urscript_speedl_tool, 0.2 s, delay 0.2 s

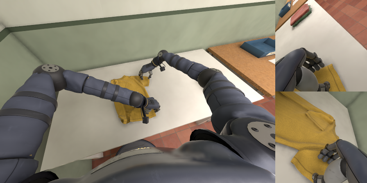R 66 564 526, 0 100 0, -100 0 -6, 37, tips 15 21 124, 21 73 125, 4 73 125, -13 73 121, -28 76 109. L 91 565 230, 0 100 0, -95 0 -31, 38, tips 15 -20 124, 21 -73 125, 4 -73 125, -13 -74 122, -28 -76 110. Base. Head -13 55. Camera 597, 0 82 57, 100 0 0

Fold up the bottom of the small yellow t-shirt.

speedl(in_tool([-0.003, -0.001, 0.040, 0.00, 0.00, 0.00]), a=5) # right
rq_move(156) # right
set_thumb([0.000, 0.000, 0.000]) # right
set_index([0.000, 0.000, 0.000]) # right
set_middle([0.000, 0.000, 0.000]) # right
set_ring([0.000, 0.000, 0.000]) # right
set_little([0.000, 0.000, 0.000]) # right
speedl(in_tool([-0.006, -0.002, 0.038, 0.00, 0.00, 0.00]), a=5) # left
rq_move(155) # left
set_thumb([0.000, 0.000, 0.000]) # left
set_index([0.000, 0.000, 0.000]) # left
set_middle([0.000, 0.000, 0.000]) # left
set_ring([0.000, 0.000, 0.000]) # left
set_little([0.000, 0.000, 0.000]) # left
set_base([0.000, 0.000, 0.00])
set_head([0.00, 0.00])
